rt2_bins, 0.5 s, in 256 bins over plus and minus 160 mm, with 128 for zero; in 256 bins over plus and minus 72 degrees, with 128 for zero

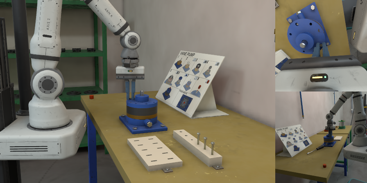R 364 84 112, 0 0 -100, -100 5 0, 9. Base. Camera 352 -1056 368, 3 98 -20, 100 -3 0

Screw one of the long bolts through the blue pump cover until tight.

0 128 128 129 128 128 28 255 128 128 128
